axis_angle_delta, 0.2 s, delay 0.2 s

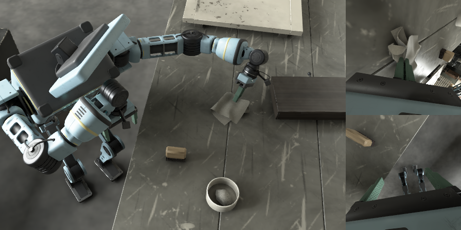R 430 31 204, 0 0 -100, 0 -100 0, 110. L 520 569 47, 10 -60 -80, 13 -78 61, 2. Camera 1145 -325 1347, -45 38 -80, 63 77 1

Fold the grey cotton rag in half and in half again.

right position: 0.0 0.0 0.0
left position: -0.3 2.2 -2.2; rotation: -0.99 -0.15 0.00 5.3; gripper: 0.0
